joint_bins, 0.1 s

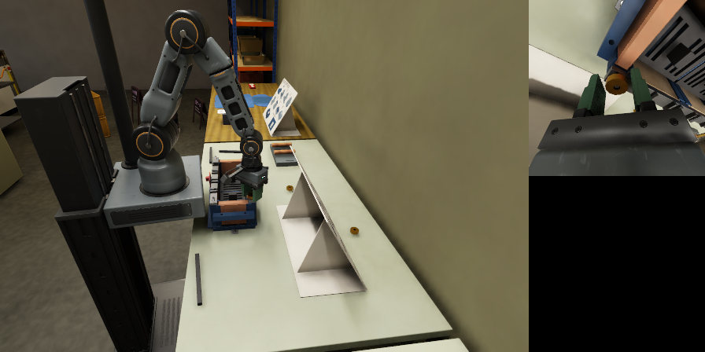R joints 13 18 141 0 21 130, 341 -65 140, 0 0 -100, -60 80 0, 38. Torso joints 579. Base. Camera 192 -845 682, 20 84 -51, 97 -23 2

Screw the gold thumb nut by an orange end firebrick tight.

128 128 128 128 128 128 108 128 128 128 128
